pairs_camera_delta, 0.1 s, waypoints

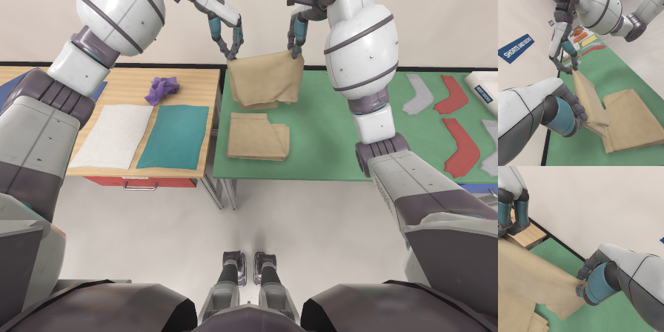R 161 -400 596, 0 45 89, -8 -89 45, 1, tips 22 52 151, 31 74 154, 5 74 154. L -73 -396 597, 0 46 89, -99 15 -8, 0, tips 14 -56 150, 31 -65 154, 6 -68 154. Base. Head 0 63. Camera 1514, 0 -45 -89

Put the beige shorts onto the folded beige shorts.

R: position x=+0 y=+0 z=-1 rotation rx=+0.1 ry=+0.0 rz=+0.0 grip=-1 thumb thumb_x=+4 thumb_y=+25 thumb_z=-11 index index_x=-1 index_y=-21 index_z=-9 middle middle_x=+1 middle_y=-11 middle_z=-5 | L: position x=+0 y=+0 z=-1 rotation rx=+0.2 ry=+0.0 rz=+0.4 thumb thumb_x=+11 thumb_y=-25 thumb_z=-12 index index_x=-2 index_y=+20 index_z=-10 middle middle_x=+0 middle_y=+9 middle_z=-5 | base forward=+2 left=+11 turn_left=-0.5
